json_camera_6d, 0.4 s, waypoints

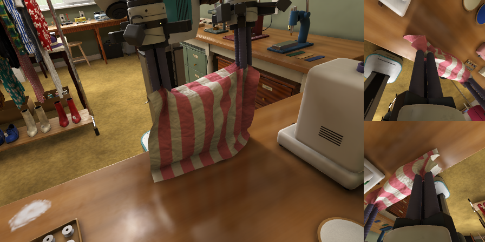R -42 -71 465, 14 88 46, -78 38 -49, 9. L 150 -138 533, 12 95 30, -29 32 -90, 9. Camera 1202, -10 -84 -54
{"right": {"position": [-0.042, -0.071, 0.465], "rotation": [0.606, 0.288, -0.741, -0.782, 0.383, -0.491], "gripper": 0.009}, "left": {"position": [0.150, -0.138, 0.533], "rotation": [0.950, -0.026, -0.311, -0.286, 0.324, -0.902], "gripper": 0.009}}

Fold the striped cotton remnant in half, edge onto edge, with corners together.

{"right": {"position": [-0.078, -0.155, 0.478], "rotation": [0.616, 0.356, -0.703, -0.781, 0.396, -0.483], "gripper": 0.005}, "left": {"position": [0.115, -0.223, 0.547], "rotation": [0.956, 0.022, -0.292, -0.272, 0.436, -0.858], "gripper": 0.006}}
